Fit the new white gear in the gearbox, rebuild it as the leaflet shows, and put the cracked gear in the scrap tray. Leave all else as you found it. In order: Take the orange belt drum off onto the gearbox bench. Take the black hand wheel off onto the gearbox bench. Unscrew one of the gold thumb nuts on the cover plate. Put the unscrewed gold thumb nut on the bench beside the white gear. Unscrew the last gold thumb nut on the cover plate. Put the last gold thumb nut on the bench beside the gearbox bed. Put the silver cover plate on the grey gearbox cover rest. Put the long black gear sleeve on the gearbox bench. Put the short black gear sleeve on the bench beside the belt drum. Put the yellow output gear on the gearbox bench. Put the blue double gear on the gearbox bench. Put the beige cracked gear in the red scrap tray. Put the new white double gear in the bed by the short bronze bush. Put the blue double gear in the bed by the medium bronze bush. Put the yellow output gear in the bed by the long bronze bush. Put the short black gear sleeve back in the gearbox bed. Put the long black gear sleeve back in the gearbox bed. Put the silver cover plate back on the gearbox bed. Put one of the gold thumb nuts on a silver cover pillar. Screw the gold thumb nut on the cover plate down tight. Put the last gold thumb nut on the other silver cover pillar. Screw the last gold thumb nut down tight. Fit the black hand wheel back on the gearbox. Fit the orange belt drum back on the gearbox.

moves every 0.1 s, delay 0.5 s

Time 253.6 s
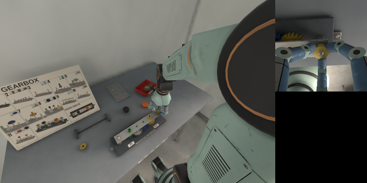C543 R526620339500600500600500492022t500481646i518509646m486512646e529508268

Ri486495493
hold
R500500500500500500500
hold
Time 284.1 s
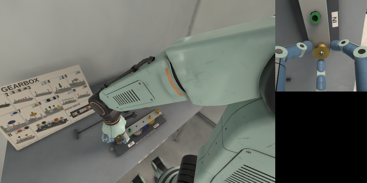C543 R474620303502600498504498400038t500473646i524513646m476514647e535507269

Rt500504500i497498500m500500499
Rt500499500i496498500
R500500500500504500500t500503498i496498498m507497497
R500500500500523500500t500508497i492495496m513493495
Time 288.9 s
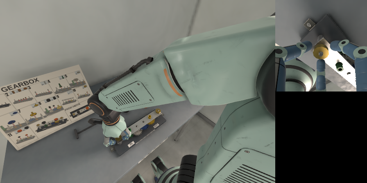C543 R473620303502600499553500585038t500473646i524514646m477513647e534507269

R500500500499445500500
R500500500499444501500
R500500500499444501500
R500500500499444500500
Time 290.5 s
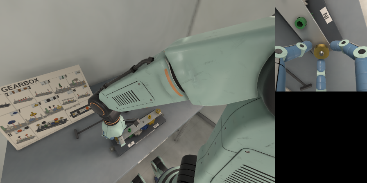C543 R473620303502600499464500407038t500473646i524514646m477513647e535507269

R500500500500467501500t500504500i496498500m504498500
Rt500504500m502499500
Rt500504500i496498500m500500499
R500500500500500500500t500504500i496498500m500500499
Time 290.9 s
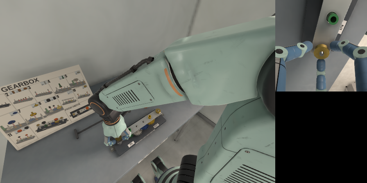C543 R473620303502600498545498411034t500475646i522513646m478512647e535507269

Rt500502499i496498499m506497498
R500500500500504500500t500506497i492495496m512493496
R500500500500523500500t500507496i491494495m512493495
R500500500501544499500t500508496i489494494m512493494
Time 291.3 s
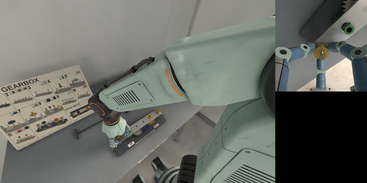C543 R473620303502600499576498435026t500480647i518511647m480511647e535507269

R500500501501554499500t500509496i488494494m512492494
R500500501501556499500t500510496i487494493m514491493
R500500500501556500500t500511495i485493492m515490492
R500500500501555500500i484492492
R500500500501555499500
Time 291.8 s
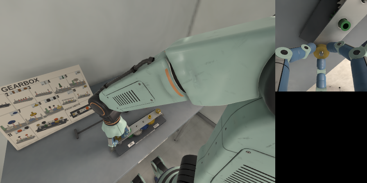C543 R473620303502600499559498419024t500481646i518510646m482511646e535507269

R500500500500556499500t500511495
R500500500501556499500
R500500500501555499500
R500500500501556500500
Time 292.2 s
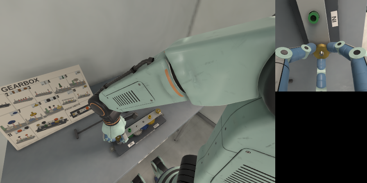C543 R473620303502600499480499402023t500481646i518510646m483510646e535507269

R500500500501556500500
R500500500501556499500
R500500500500556499500
R500499500500556500500
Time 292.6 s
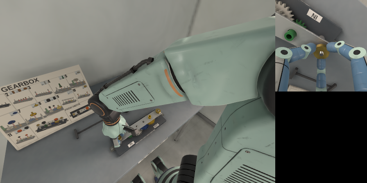C543 R473620303502600499414501449023t500481646i518509646m483510646e535507269

R500499500501556500500
R500500500501555499500i484493492m514489493
R500500501501556499500
R500500501501556499500
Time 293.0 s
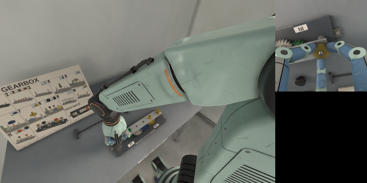C543 R474620303502600499405502530023t500481646i518509646m483510646e535507269

R500500500501555500500
R500500500501556500500
R500500500501557499500
R499500501501556499500
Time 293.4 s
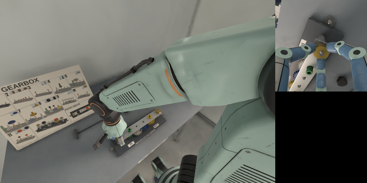C543 R474620303502600499458502591023t500481646i517509646m483510646e535507269

R499500501501556500500t500513494i483496492m513490492
R499499501501556500500
R500500501500500500500
Ri482499492m512486492
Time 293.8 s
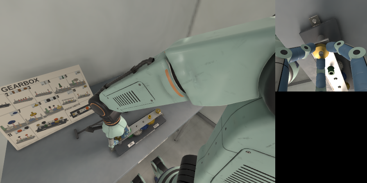C543 R474620303502600499539500592023t500480646i518508646m483509646e535507269

Ri484499494
R502500499
hold
R500500500500500500500
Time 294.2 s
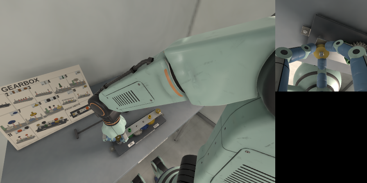C543 R473620303502600499591499542022t500481646i518506645m484512646e535507269

hold
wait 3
R500500500
hold
hold
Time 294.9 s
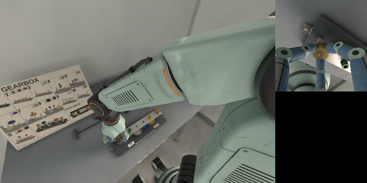C543 R473620303502600499580499560022t500481646i515509645m480510647e534507270

hold
Rt500508497i491498496m511492495
R502500499t500502499i498500499m503498499
R503500498t500498500i501501500m499501500
Rt500497500i503502500m497502500
Rt500494500i505504500m494503500
Rt500493500i507505500m495503500
Rm498502500
Ri503502501m500502500
hold
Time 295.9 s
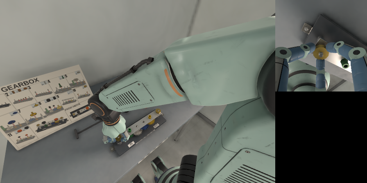C543 R473620303502600499580499560026t500479646i518509646m480510647e535507269

hold
R500497500
R500489500
R500483502500495500500t500494501i506503500m494503500
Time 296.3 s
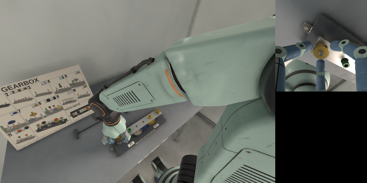C543 R474620303502600499580499560040t500472646i524514646m475513647e535507269

R500482508500482500500
R501487516499470500500t500495500
R502494525499462500500
R502501531500458501500
R503505534500458501500
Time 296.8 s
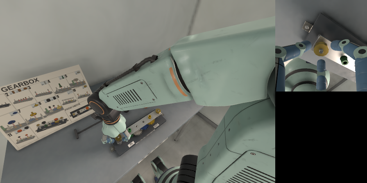C543 R474617303502600499579499561041t500471646i525514647m475514647e536507269

R503508537500457501500
R503511538501457500500
R503513538501457500500
R503514538501457501500
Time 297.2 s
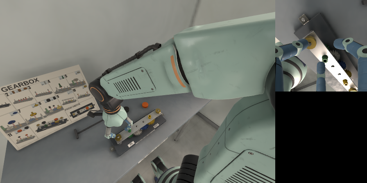C543 R474613311502600499543501590053t500465647i530517647m470517647e536507268

R503515538501457501500
R503515537501457500500
R503516534501458500500
R502516531501459501500
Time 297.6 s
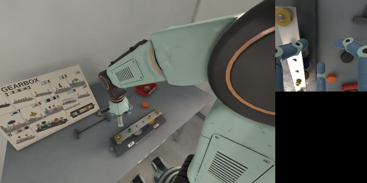C543 R476617327501600499481501598054t500465647i530517647m470517647e528509273

R502515526501462501500
R502512517501469500500
R501509509501478500500
R500504504501489500500
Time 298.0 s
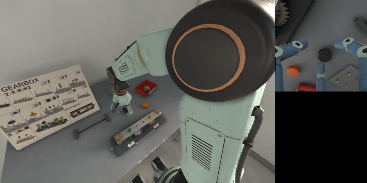C543 R478623343501600499426501567054t500465647i530517647m470517647e521512284

hold
hold
R500506500500499500500
R500511500
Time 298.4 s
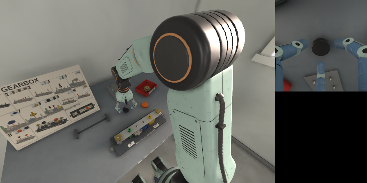C543 R479629352500600499403500523054t500465647i530517647m470517647e517516292

R499512500
R499510500
R500506500
hold
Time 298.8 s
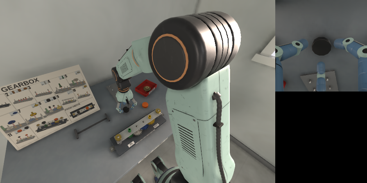C543 R479630353500600500401500516054t500465647i530517647m470517647e516517293

hold
Rt500505500i495498500m505497500
R500501500
Rt500505500i495497500m505497500
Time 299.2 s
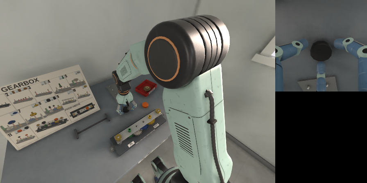C543 R478635353500600500401500515054t500465647i530517647m470517647e515518296

Rt500505500i495497500m505497500
Rt500505500i496497500m505497500
Rt500505500i495497500m505497500
Rt500504499i495497498m506497498
Rt500511495i485491493m516491492
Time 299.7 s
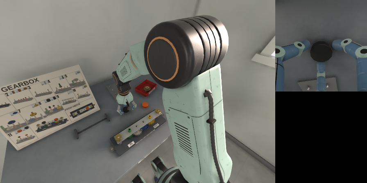C543 R478635353500600500401500516045t500469647i527516647m474515647e515518296

Rt500519491i475486486m525486485
Rt500521490i473485484m527484484
hold
hold
Ri474485485
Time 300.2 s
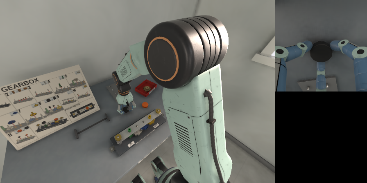C543 R478635353500600500401500516037t500473647i523514647m477513648e515518296

hold
hold
R500495500
R500488498
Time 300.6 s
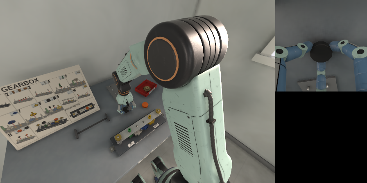C543 R478635353500600500401500516034t500474646i522513646m478512646e515518296

R502479491499500499500
R504471482498500498500
R505468471496500497500
R507469461495500496500
R508473456494500496500
R509477453493500496500
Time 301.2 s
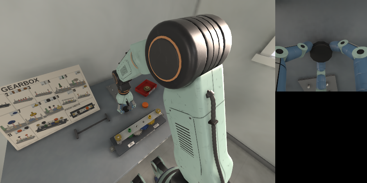C543 R478633353500600500401500516034t500474646i522513646m478512646e515517294

R508482454493500496500
R508486455493500496500
R507493462494500496500
R505500471496500497500
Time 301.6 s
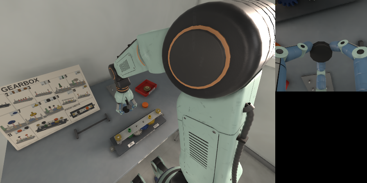C543 R481620341504600495401505515034t500474646i522513646m478512646e521512284

R502506484497500498500
R501509494
R500507498
hold
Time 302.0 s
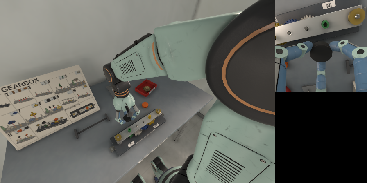C543 R484612321509599487402511515034t500474646i522513646m478512646e529508272

hold
hold
R500500501
R500502501
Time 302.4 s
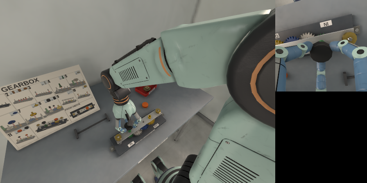C543 R485613313512598483402515514034t500474646i522513646m478512646e531508271

R499504501499500500500
R499504501
R500503501
R501502499
R502502498
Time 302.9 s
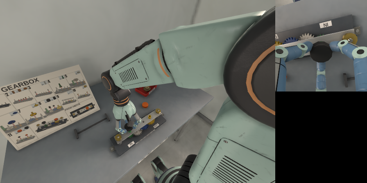C543 R485614313512598483402515514034t500474646i522513646m478512646e531508271

R502501497501500501500
R502500497502500502500
R502500497507500505500
R502500497511500507500
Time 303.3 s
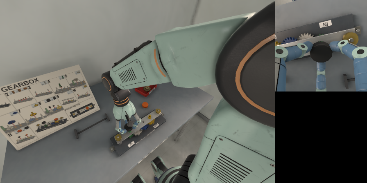C543 R485616313512598482402515514034t500474646i522513646m478512646e530508272

R502501497510500507500
R501502499508500506500
R500504500
R500505500m525484485
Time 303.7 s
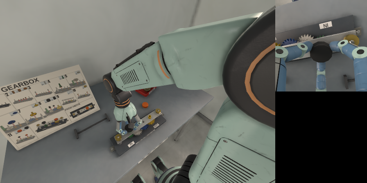C543 R486616312511598483402513514034t500474646i522513646m478512646e531508271

hold
hold
hold
R500502500t500524488i471482481m529482481
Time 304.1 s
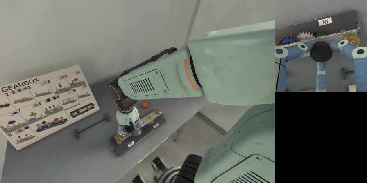C543 R486617312501600498401502515034t500474646i522513646m478512646e539507263

R500505500t500529484i465479475m535479475
R500506500t500530483i465479474m535478474
R500507500500500500500
R500509500m535478474
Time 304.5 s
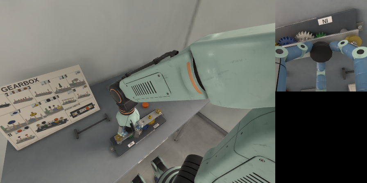C543 R486618312501600499401501515034t500474646i522513646m478512646e539507263

R500509500
Rt500529484m536479473
hold
R500506499
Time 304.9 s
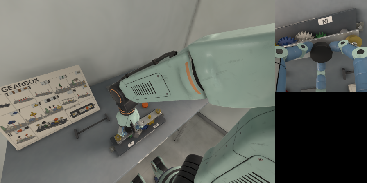C543 R486619312501600499401501516033t500475645i522513645m479512646e538507264

R500503499
R500501500
R500500500
hold
R500500500
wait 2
R500499500
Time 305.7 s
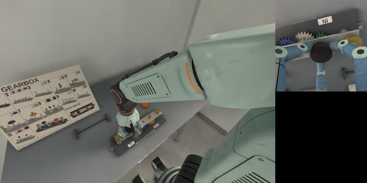C543 R486619312501600499401501516033t500475645i522513645m479512646e538507264

hold
R500499500
R500500500
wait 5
Rt500519492i476487487m524486487
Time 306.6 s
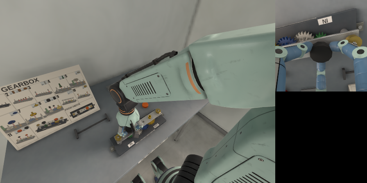C543 R486619312501600499401501516033t500475645i522512645m479512646e538507264

Rt500503499i495497499m505497499
Rt500498500i501501500m499501500
Rt500496500i503501500m497502500
Rt500494500i506503500m493504500
Rt500493500i507504500m492504500
Rt500496501i505503500m495503500
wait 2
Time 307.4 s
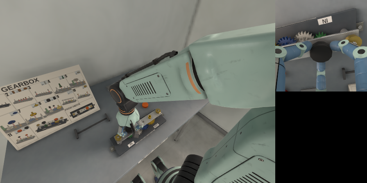C543 R486619312501600499401501516038t500472646i524514646m477513647e538507264

hold
R500495500
R501484500
R502478502500499500500t500499500
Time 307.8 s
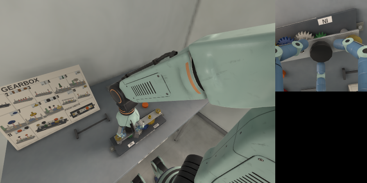C543 R486619312501600499401501516053t500465647i530517646m470517647e538507264

R504480509500498500500
R508488520500497500500
R514498533500495500500
R519507542501494500500
R521514547501495500500
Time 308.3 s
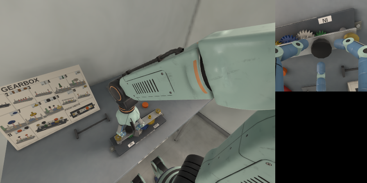C543 R486614312501600499401501515053t500466647i530517646m470517647e540507262

R522517548501495500500
R522520547501494499500
R521522546501494499500
R520524545501495500500
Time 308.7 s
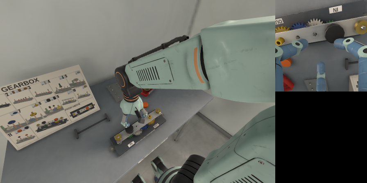C543 R491611322500600498400500509054t500465647i530517646m470517647e538507261

R519525542502495500500
R516524535502496499500
R512521526501497499500
R507517516501497500500
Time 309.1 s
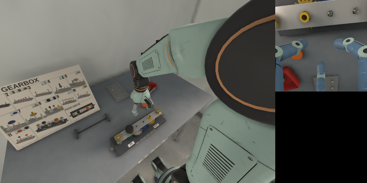C543 R501618342500600498400500501054t500465647i530517646m470517647e529508273

R504512508501498500500
hold
hold
hold
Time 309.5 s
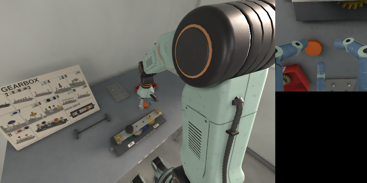C543 R509628359500600499400500494054t500465647i530517646m470517647e525513289

R499502503
R498505507
R498510506
R499514502
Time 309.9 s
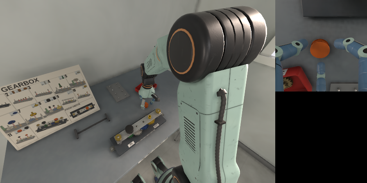C543 R510632362500600499400500492054t500465647i530517646m470517647e524516295

R500510499
hold
hold
Rt500505500i496498500m504498500
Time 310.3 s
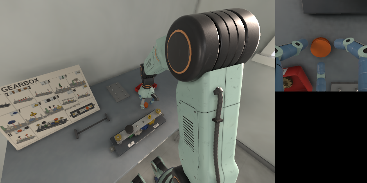C543 R510634364500600499400500492054t500465647i530517646m470517647e524516297

hold
R500501500t500505500m504498500
Rt500505500i497498500m504498500
Rt500505500i497498500m504498500
Rt500505500i497498500m504497500
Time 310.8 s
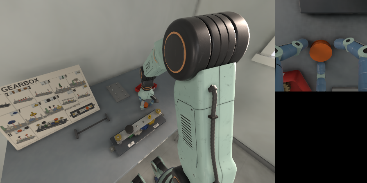C543 R510637364500600499400500492054t500465647i530517646m470517647e523518299

Rt500505500i497498500m504497500
Rt500501500i499500500m501499500
Rt500505498i493496498m507496497
Rt500510495i487492494m514492493
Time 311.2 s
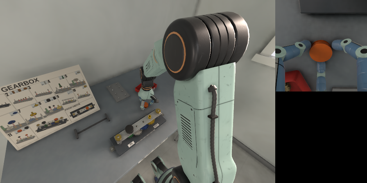C543 R510637364500600499400500492043t500471647i526515646m474515647e523518299

Rt500513494i484491492m516491492
Rt500509496i489494495m511494495
Rt500508497
hold
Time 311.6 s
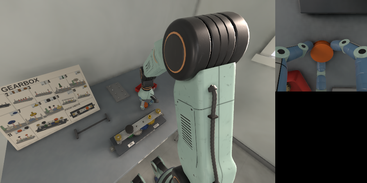C543 R510637364500600500400500492037t500475647i525514647m477514647e523518299

hold
R500495500
R500488499
R501478493500499499500
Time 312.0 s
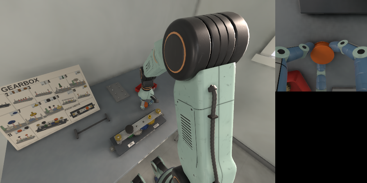C543 R510637364500600499400500492030t500478645i522512645m480512645e523518299

R502470486498499498500
R502467475496500497500
R503468465494501496500t500509497i488492495m512494495
R504472459493500496500t500510496i487492494m513493494
R504476457493500495500
